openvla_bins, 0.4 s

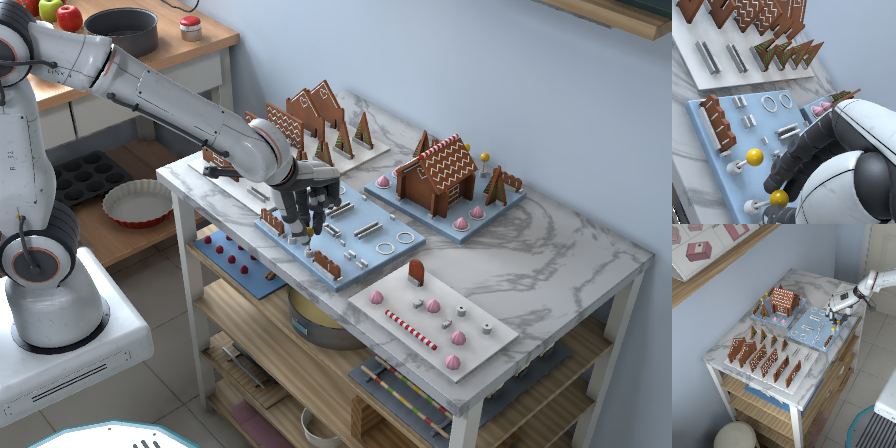R -55 12 1552, 18 81 55, 34 -58 74, 11, tips 21 49 176, 34 80 178, 9 83 177, -15 61 80, -31 59 72. Base. Camera 1031, 1 -79 -61

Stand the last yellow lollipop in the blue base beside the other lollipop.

128 133 131 128 128 128 0 129 128 128 128 128 128 128 128 128 128 128 128 128 128 128 128 128 128
